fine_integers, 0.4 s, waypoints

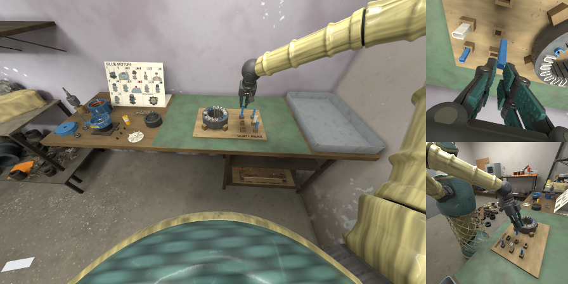R 833 -233 172, 40 -8 -91, 22 98 1, 13. Base. Camera 129 -8 618, 67 -5 -74, -7 -100 0
83292,-23253,17199,3034,27046,-521,1325,0,0,0

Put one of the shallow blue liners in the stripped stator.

81845,-15134,19199,8346,26025,-1699,1037,8,0,5
